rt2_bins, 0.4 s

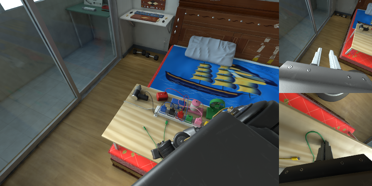R 273 -294 776, 27 -9 -96, 32 95 0, 2. L 573 327 1147, 65 -44 -62, -66 -72 -19, 25. Base. Head -35 48. Camera 115 -45 1601, 55 -38 -74, -57 -82 0

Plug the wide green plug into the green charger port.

0 128 128 128 128 128 126 255 128 128 128 128 128 128 196 128 128 128 128 128
